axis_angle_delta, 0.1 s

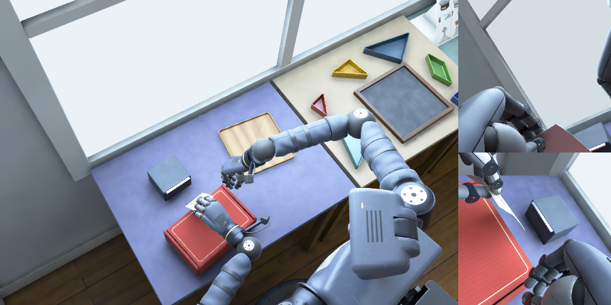R 529 -34 148, -23 7 -97, 85 50 -17, 3, tips 15 39 124, 21 57 125, 4 56 125, -12 57 122, -27 59 109. L 528 99 203, 75 -2 -66, -66 -8 -75, 0, tips 15 -42 123, 21 -53 125, 4 -54 124, -12 -50 121, -27 -52 109. Base. Camera 63 472 1603, 34 -35 -87, -68 -74 3

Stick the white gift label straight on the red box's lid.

right position: 0.1 1.9 0.0; rotation: 0.10 -0.98 -0.17 0.1; gripper: 0.4; thumb: -0.1 -0.2 0.1; index: 0.0 -0.1 0.0; middle: -0.1 0.0 0.0; ring: 0.0 0.0 0.0; little: 0.0 0.0 0.0
left position: -3.1 0.2 -0.3; rotation: -0.23 -0.87 0.44 3.4; thumb: 0.1 -0.6 -0.2; index: -0.1 0.5 -0.2; middle: 0.0 0.2 -0.2; ring: 0.0 0.0 0.0; little: 0.0 0.0 0.0
base: 0.0 0.0 0.0
